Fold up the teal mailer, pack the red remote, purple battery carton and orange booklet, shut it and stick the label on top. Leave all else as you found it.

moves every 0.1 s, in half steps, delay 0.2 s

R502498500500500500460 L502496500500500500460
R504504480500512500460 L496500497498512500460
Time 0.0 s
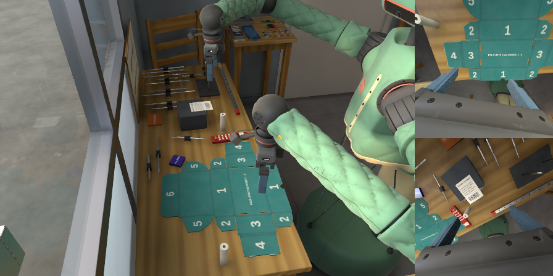C540 R502654538500600500517500599110e568616645 L536668409500600500517500599110e621640321

R506514450502528502460 L484504489498530498460
R508524418503544505460 L474508478496546497460
R508530398505554505460 L467512471495556497460
R510534390505560505460e452488401 L463512470495562497460
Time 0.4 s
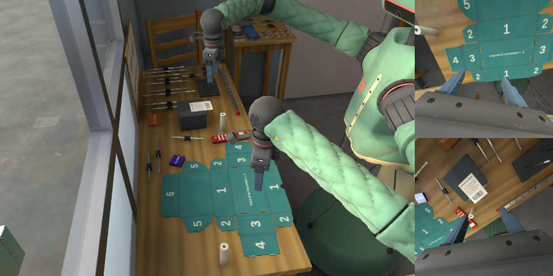C540 R502657528499600501536499593069e564615637 L532669406501600498537501593063e620639321

R510536386505562505460e454488393 L461512470495566495460
R510532388503562505471e457494389 L463512470495566495477
R510534386503562505500e460498384 L463512472495568497500
R510534390503562505500 L466512475495566497500
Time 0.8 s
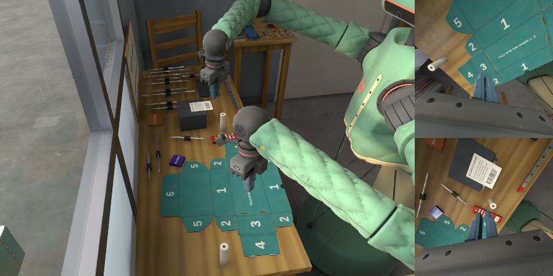C540 R504666502498600507574497567000e554612615 L523673399504600494576501565000e617637322

R512534388503562507500 L470514476495566497500
R510540396503560507500 L472522478495558497500
R510548406503556505500 L471534480496546497500
R508562430502540502500 L478548487498532500500
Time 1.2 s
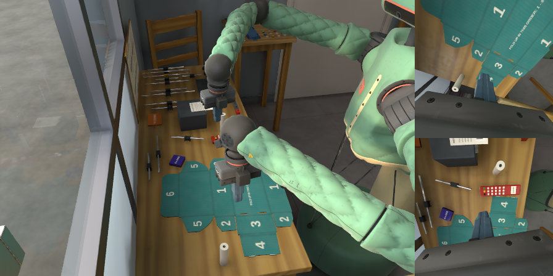C540 R505674478498599511597499526000e548611591 L516677393502599488598500522000e614636323

R506572460500518502500 L489562496502514500500
R503568484496504501500 L497560504
R503556495 L499548506
R502532498 L501528504502500502500
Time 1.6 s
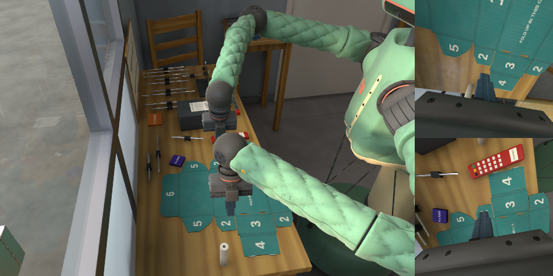C540 R506690467500599512600499508000e545619581 L512690392501599489600499507000e613638323

R504512501
hold
hold
hold
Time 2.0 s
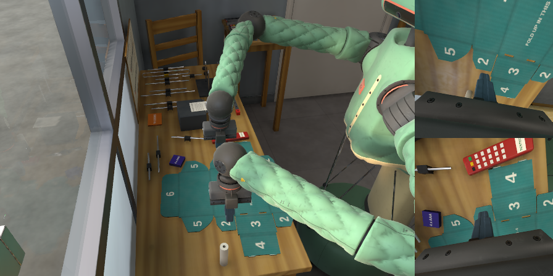C540 R507694467499599511600500508000e545621581 L512694392501599489600500507000e614639323

hold
L504496503
R504494503 L504494503
L504494503
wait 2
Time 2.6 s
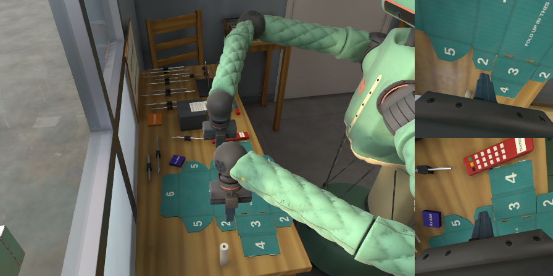C540 R507694467499599511600500508000e545621581 L512694392501599489600500507000e614639323

hold
R502520498 L504518503
R503542496498500502500 L503540505
R502546498 L502546502
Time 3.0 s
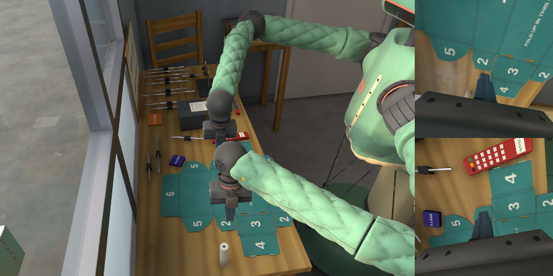C540 R507697466499599511600500508000e544622581 L513697392501599489600500507000e614640323

R502540500e494526487 L502538502502500500500
R504524501 L504524503e491508502
R504510499 L504512499
R500502490 L500502490
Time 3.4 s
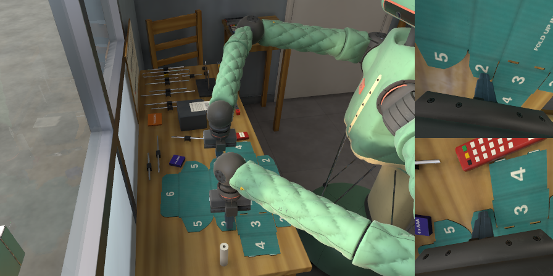C540 R507705466499599510600500508000e544626580 L512705392501600490600500507000e613641323

R498502481 L498500481
R497502475 L496500477
R497502475 L495500475
R497502475 L495500473
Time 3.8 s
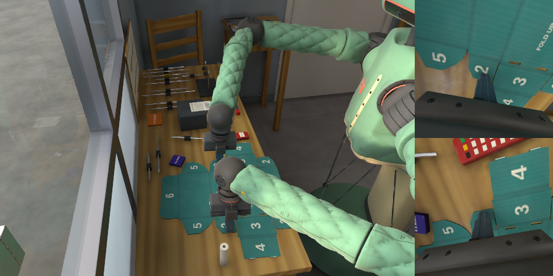C540 R506705463499599510600500508000e543627576 L512705389500600491600500507000e615643322

R498500477 L498498477
R500494490 L500490488
R501484504 L503482495498500500500
R500472531504500501500 L504470480494500499500
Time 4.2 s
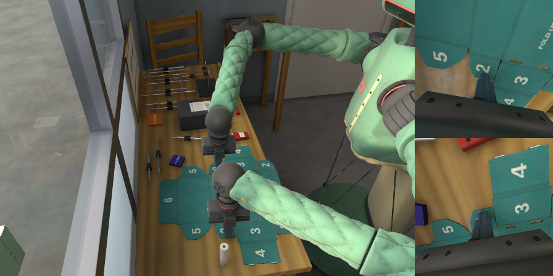C540 R505705458499599510600500508000e543627572 L511705384501600490600500507000e617644322

R501466547508500502500 L505466462492500500500
R501476535 L506476469494500501500
R502490513
hold
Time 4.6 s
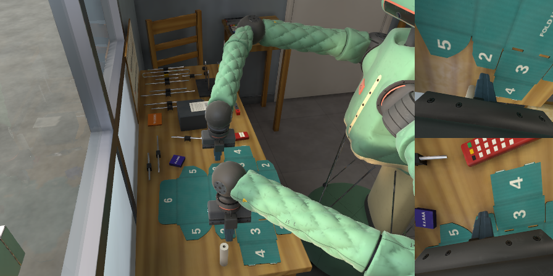C540 R505700465498599514600501508000e544623577 L512700379501599487600500507000e620645321

hold
hold
R504496503 L504494503
L504492503
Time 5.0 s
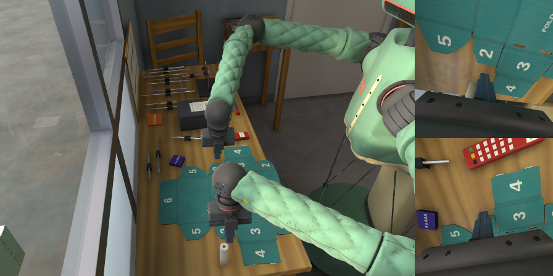C540 R505700465498599514600500508000e544623577 L511700378501599486600500507000e619645321

R504496503
hold
L504496501
hold
hold
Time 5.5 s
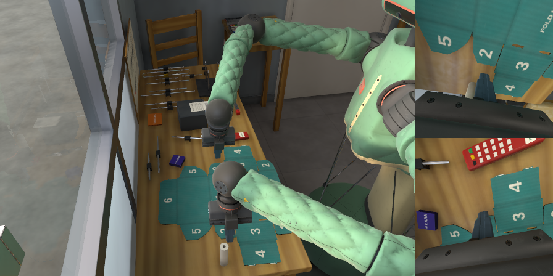C540 R505700465498599514600501508000e544623577 L512700378501599486600500507000e620645321

R504514503 L504514503
R503530505 L504532501500498500500
R501532504 L504532501
R500520500 L504520503
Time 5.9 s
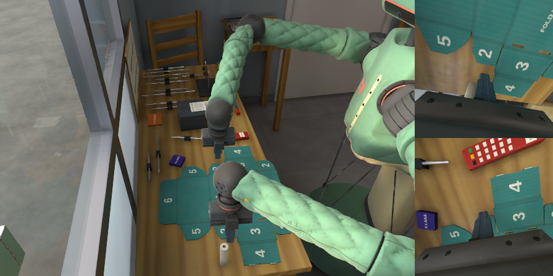C540 R505704465498599514600500508000e544625577 L512704378501599486600500508000e620645321

R503508495 L502506509
R504506489 L502504513
R503504482 L500502518
R505502476 L500500520
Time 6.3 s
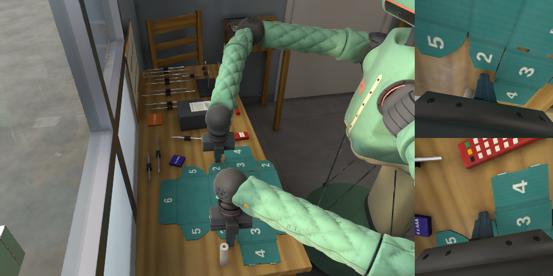C540 R505706465498599514600501508000e543626576 L512706379501599486600500508000e619645321

L499500516
R505502487
R505502487496498499500
hold
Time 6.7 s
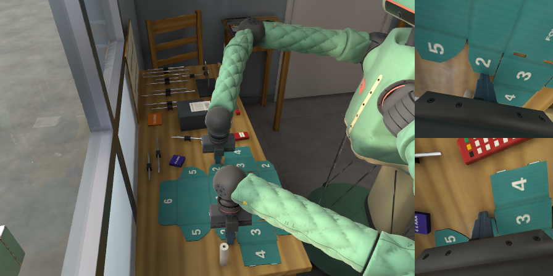C540 R505706464498599516600500508000e543626574 L512706380501599485600500509000e618645321

hold
R505496487 L501494515
R505488487 L501486515
R507480487 L501478515
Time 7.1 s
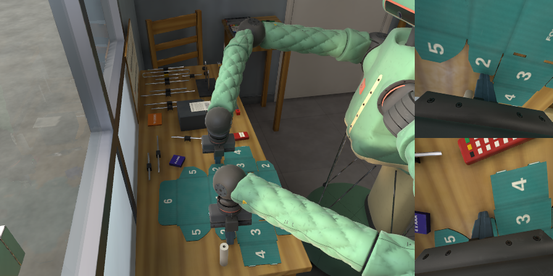C540 R505706464499599516600500508000e543626573 L512706380502599484600500509000e618645321

R507472485 L503472517
R508468481 L502468521
R509466477492500500500 L501466527508502502500
R508468471486500499500 L500468531512502500500
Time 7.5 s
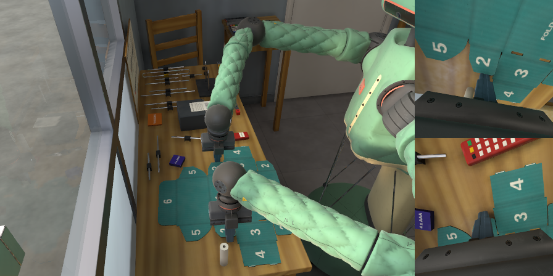C540 R505700462498599516600500508000e544624573 L512700382501599485600500508000e617644321

R507472467482500498500 L499472535516500501500
R505478464480500498500 L498476540520500502500
R505480462480500498500 L497478544520500502500
R506486460 L499486545512500500500
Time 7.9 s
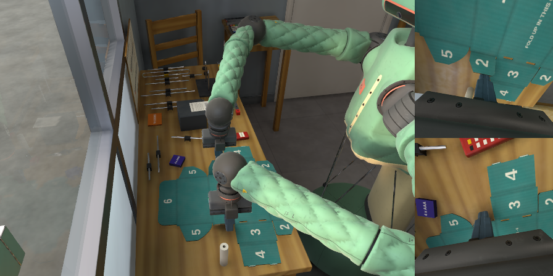C540 R506695455500600504600500508000e544624573 L511695389500600496600500508000e617643322

R507494456 L499492545e471480511
R508504459498500500500 L500502543e467480512
R507512463 L499512538e469480512
R503520472 L500522533e474490509
